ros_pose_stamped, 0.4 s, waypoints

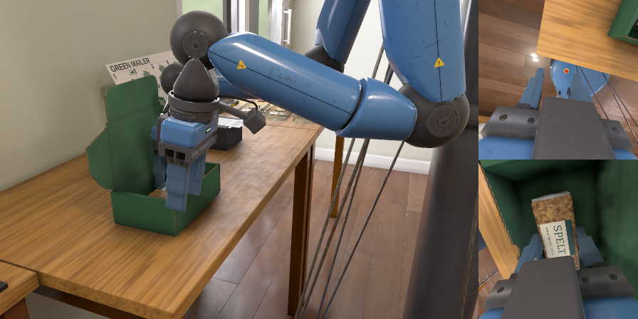R 452 34 59, 1 20 -98, 100 -6 0, 57. L 309 275 167, 15 0 -99, 0 -100 0, 45. Base. Camera 60 785 439, 28 -89 -36, -95 -30 0
right_pose: {position: {x: 0.4521, y: 0.0339, z: 0.0592}, orientation: {x: -0.724, y: -0.682, z: -0.075, w: 0.070}}
right_gripper: {position: 0.0569}
left_pose: {position: {x: 0.3089, y: 0.2752, z: 0.1672}, orientation: {x: -0.997, y: -0.002, z: -0.073, w: 0.001}}
left_gripper: {position: 0.0455}
base: {forward: 0.0000, left: 0.0000, turn_left: 0.000}

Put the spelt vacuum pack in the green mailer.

right_pose: {position: {x: 0.4512, y: 0.0341, z: 0.0563}, orientation: {x: -0.724, y: -0.682, z: -0.076, w: 0.070}}
right_gripper: {position: 0.0720}
left_pose: {position: {x: 0.3085, y: 0.2750, z: 0.1673}, orientation: {x: -0.997, y: -0.002, z: -0.073, w: 0.001}}
